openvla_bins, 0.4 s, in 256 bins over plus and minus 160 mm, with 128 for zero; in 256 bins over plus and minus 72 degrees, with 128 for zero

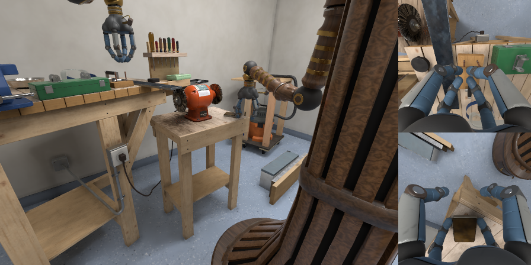R 302 -116 1187, 1 92 38, -92 16 -37, 104, tips 0 -62 179, 62 0 179, 0 62 179, -62 0 179. L -369 -358 892, 1 92 39, 8 38 -92, 20, tips 0 20 179, 19 0 179, 0 -20 179, -19 0 179. Base. Camera 1123, -1 -92 -39

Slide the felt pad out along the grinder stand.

128 128 128 128 128 128 159 128 120 128 136 128 128 127 139 128 116 128 128 128 128 128 128 128 128 26 128 128 128 128 128 128 128 128 128 128 128 128 128 128 128
